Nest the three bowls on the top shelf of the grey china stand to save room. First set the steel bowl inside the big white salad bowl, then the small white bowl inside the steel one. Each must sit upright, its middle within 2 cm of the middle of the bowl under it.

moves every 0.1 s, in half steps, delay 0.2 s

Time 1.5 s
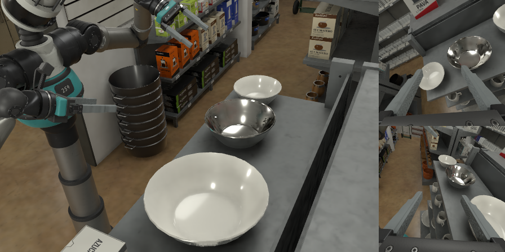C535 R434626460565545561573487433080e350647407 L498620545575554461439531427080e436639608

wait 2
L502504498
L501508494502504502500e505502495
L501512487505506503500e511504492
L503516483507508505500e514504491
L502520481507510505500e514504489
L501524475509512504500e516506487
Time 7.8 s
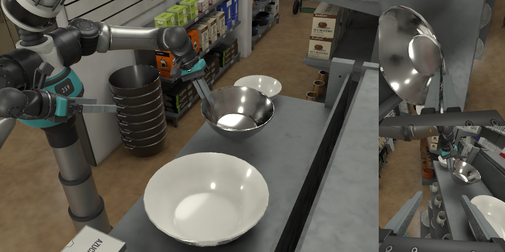C535 R434626460565545561573487433080e350647407 L503661505538591485415541534003e467630576

R475500470500510500500 L495454487497506496500
R463500459500514500500 L487440458495512497500
R458500454500516500500 L481442430495516497500e523468446
R456502448500516500500 L476454407495518497500e525462433
R457502450500514500500 L474474397495518497500e520466430
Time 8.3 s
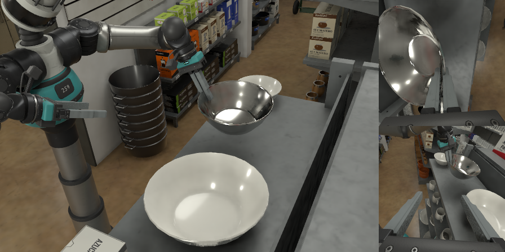C535 R430626455569545557568487428080e343648409 L502654501538591482417542537003e470628573

R463500459500514500500 L471488392495518497500e515478423
R473500471500510500500 L471494390493518497500
R487500484 L471498390494518499500
R496500493500502502500 L473498389493516497500
R500500498 L471502392495516497500
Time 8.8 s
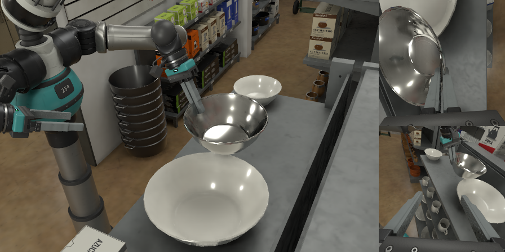C535 R419626442576544547558487419080e336655416 L494647471534590472426544550003e475620552

L472508394495518497500
L473528401493516497500
L478550415493514497500
L486574442496512499500
L492588463496508499500
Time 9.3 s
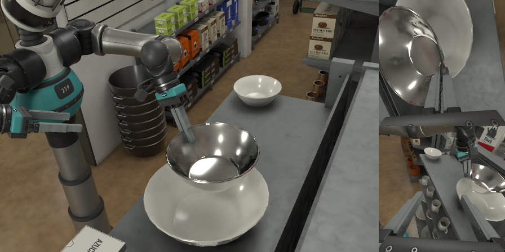C535 R419626442576545547557487419080e336655416 L487652443530588464435547560003e472620530

L497584484498504498500
L499570494
L502548500
L500534502
L500516502
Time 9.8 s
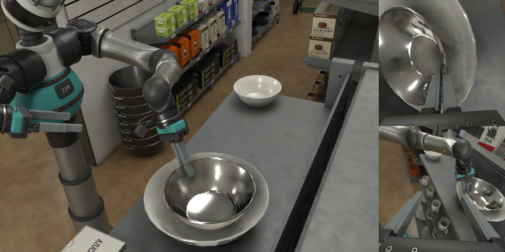C535 R419626442576545547557487419080e336655416 L485672435528588461438548563003e469630525

hold
hold
L500502500500500502517
hold
hold
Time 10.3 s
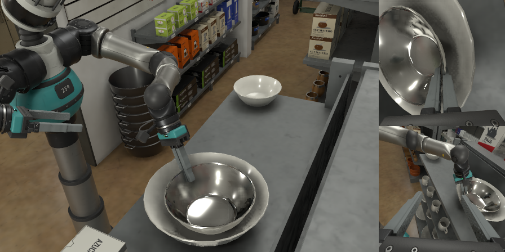C535 R419626442576545547557487419080e336655416 L485675435528588461438548562005e468632526

hold
L498498502
L494482509
L489464517
L483442526
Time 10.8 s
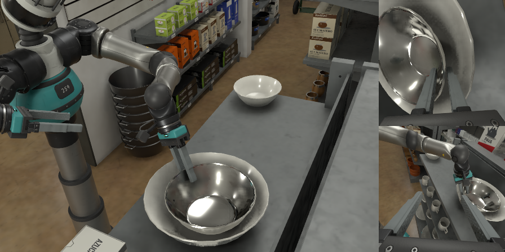C535 R419626442576545547557487419080e336655416 L485675436528588461438547563020e468632526

L478426539500500500522e513476524
L486426558502496502500
L498438578505490503500
L516464595505482505500
L532488602508478507500
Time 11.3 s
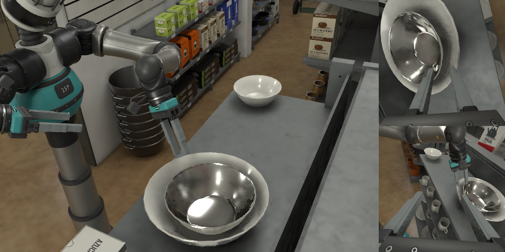C535 R419626442576545547557487419080e336655416 L481660444528588462437547562032e471627532

L539500606510476508500
L540502604508476507500
L541502606507476505500
L541502606507476505500
L540504604505476505500
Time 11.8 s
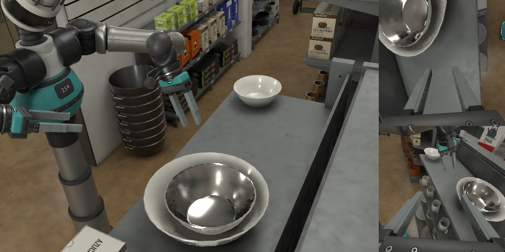C535 R419626442576545547557488419080e336655416 L490655474530592474423540549042e474624551

L540502602505476503500
L540502602504476501500
L540502604502476500500
L540502602502476498500
L540500602502476498500
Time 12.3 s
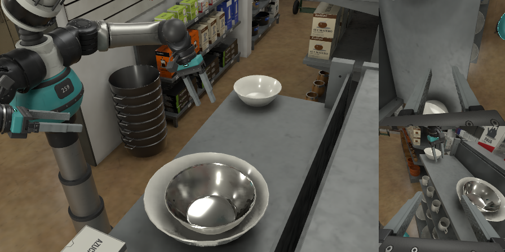C535 R419626442576545547557487419080e336655416 L499655500532593484413536534042e470623572

L540500602502476498500
L542502604502476498500
L542508602501476496500
L543514599501478496500
L544522593501480496500
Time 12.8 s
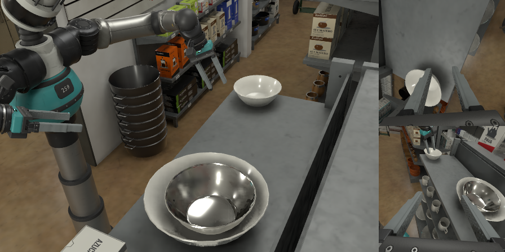C535 R419626442576545547557487419080e336655416 L510656528537593492408538514042e461620591

L544528583501480494500
L534526562503486495500
L523520542501492496500
L512510520
L503504505500498500500
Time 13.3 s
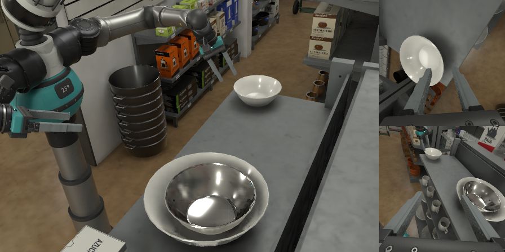C535 R419626442576545547557487419080e336655416 L522662552541591501409541498042e453617602

L500500500
hold
hold
hold
L504514501
L513530501
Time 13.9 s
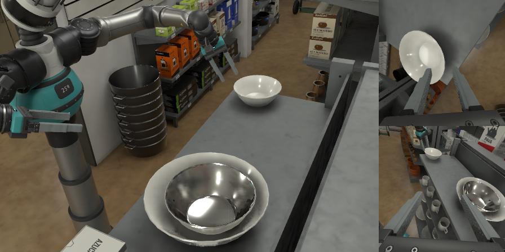C535 R419626442576545547557487419080e336655416 L523663554542591501409542496042e452617602

L518544500
L520546500
L521548502
L521544502500498498483
L516536501
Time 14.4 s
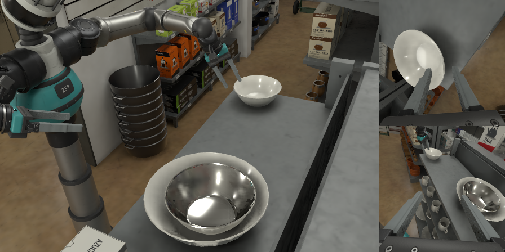C535 R419626442576545547557487419080e336655416 L526671554542591501409542497042e453620601

L514528499500500500500
L508516500
hold
hold
L498498500500500500475
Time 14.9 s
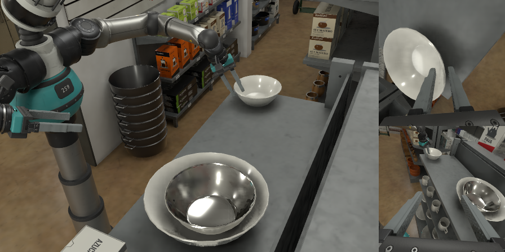C535 R419626442576545547557487419080e336655416 L530680554542591501409542496025e455623599

L500500500
hold
hold
hold
hold
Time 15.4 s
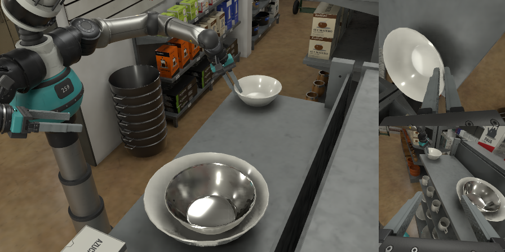C535 R419626442576545547557487419080e336655416 L530680554542591501409542496008e455623599

L495508505
L494494501
L491476498
L492452489
L497434484
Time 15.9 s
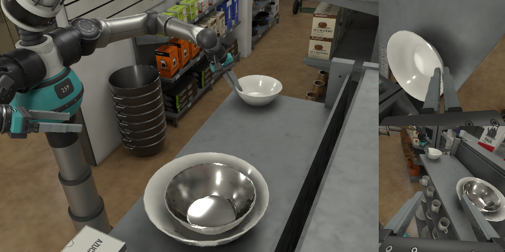C535 R419626442576545547557487419080e336655416 L530678554544590502410544497005e454622599

L497436486
L496456491
L499476494
L500492498
hold
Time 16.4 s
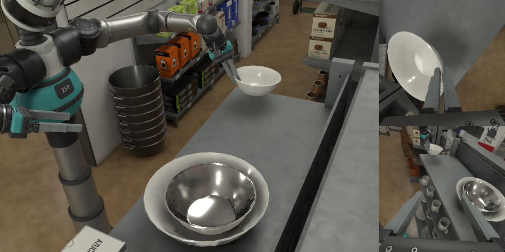C535 R419626442576545547557487419080e336655416 L529666551541591502409541496005e456620597

L500496500501500496500
hold
hold
L494494481499506496500
L487488456499512496500
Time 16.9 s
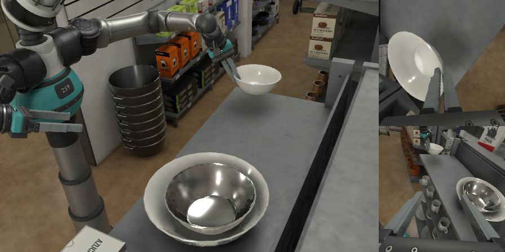C535 R419626442576545547557487419080e336655416 L529665551542591502409542496005e456620597

L477480427501518496500
L471476410501522494500
L468476396499526494500
L466476395499526496500
L465476393499526496500
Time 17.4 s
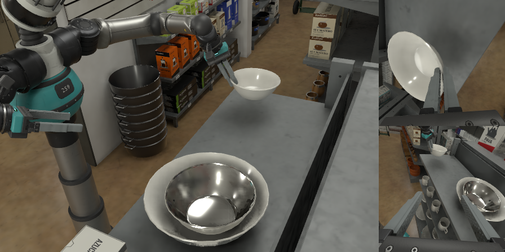C535 R419626442576545547557487419080e336655416 L524662537543590497410543508005e460622593

L466474395499526496500
L465474393499526496500
L466476395499526494500e527494435
L466478395497526495500
L466478395497526496500
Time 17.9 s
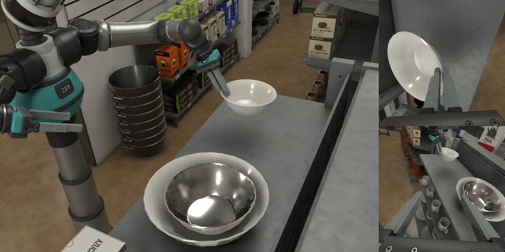C535 R419626442576545547557487419080e336655416 L515656508542590486415545529005e469624577

L466482395499526496500
L465486393499526496500
L463488393497524496500
L463488393497524495500
L463494393497524495500
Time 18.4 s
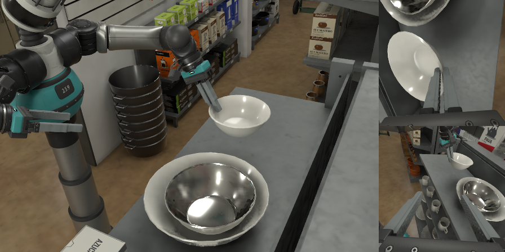C535 R419626442576545547557487419080e336655416 L507652482540589477424546546005e474622556

L463496393497524495500
L463500393497524496500
L466506395497524496500
L468524405497524496500
L473546418497522496500
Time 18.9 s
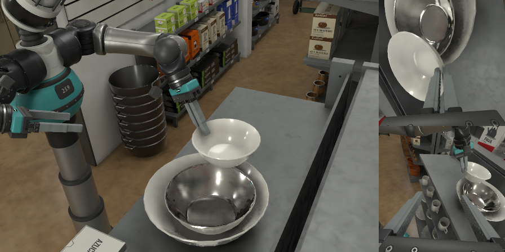C535 R419626442576545547557487419080e336655416 L496651450534588467439548563005e473620534

L479570439497516496500
L488582462497512496500
L494580483497510496500
L499568496
L502546502
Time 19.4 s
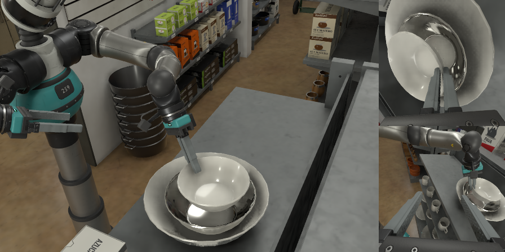C535 R419626442576545547557487419080e336655416 L490666430529587461452549573005e468626520

L500532502
L500514500
hold
hold
L500502502498500502510
